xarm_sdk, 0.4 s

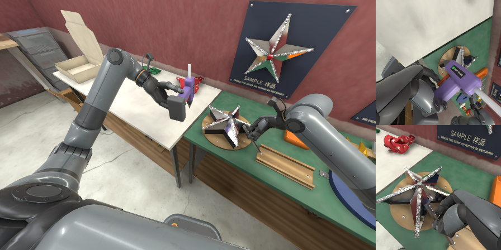R 506 -167 907, -31 47 -83, 90 -15 -41, 3, tips 17 35 123, 24 55 125, 6 55 125, -13 49 120. L 509 138 1051, -16 -99 3, -7 4 100, 38, tips 17 -22 124, 27 -86 124, 6 -66 126, -14 -66 121. Base. Camera 127 18 1339, 65 15 -75, 23 -97 0
right.set_servo_cartesian([506.0, -167.0, 907.3, -153.4, -22.0, 70.2])
right.set_gripper_position(30)
right.move_thumb(16.9, 35.2, 122.9)
right.move_index(24.2, 55.0, 124.6)
right.move_middle(5.6, 55.2, 124.6)
right.move_ring(-12.8, 49.4, 120.3)
left.set_servo_cartesian([509.4, 137.5, 1050.8, 88.4, -4.5, -9.3])
left.set_gripper_position(334)
left.move_thumb(17.2, -22.1, 124.0)
left.move_index(27.2, -86.3, 124.5)
left.move_middle(5.6, -66.4, 125.7)
left.move_ring(-14.3, -66.1, 121.1)
base.move(0.0, 0.0, 0.0)

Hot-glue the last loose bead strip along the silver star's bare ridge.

right.set_servo_cartesian([502.1, -176.9, 915.6, -159.7, -23.7, 78.2])
right.set_gripper_position(0)
right.move_thumb(17.9, 48.9, 118.2)
right.move_index(23.3, 45.8, 120.7)
right.move_middle(5.6, 48.8, 121.8)
right.move_ring(-13.0, 48.4, 120.0)
left.set_servo_cartesian([509.0, 137.5, 1051.6, 88.4, -4.6, -9.3])
left.set_gripper_position(197)
left.move_thumb(18.5, -38.0, 120.1)
left.move_index(27.2, -78.2, 124.5)
left.move_middle(5.6, -53.0, 120.7)
left.move_ring(-14.3, -65.7, 121.1)
